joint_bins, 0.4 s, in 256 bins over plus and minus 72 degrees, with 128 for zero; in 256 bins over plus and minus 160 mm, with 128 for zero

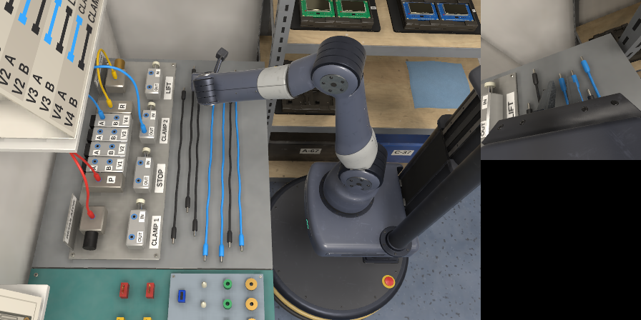R joints 18 28 91 -53 60 -77, 457 -286 45, -4 -71 -70, -100 5 0, 23. Torso joints 301. Base. Camera 426 545 1073, -4 -48 -88, -100 1 4

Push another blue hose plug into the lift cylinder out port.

129 128 130 124 125 129 54 128 128 128 128
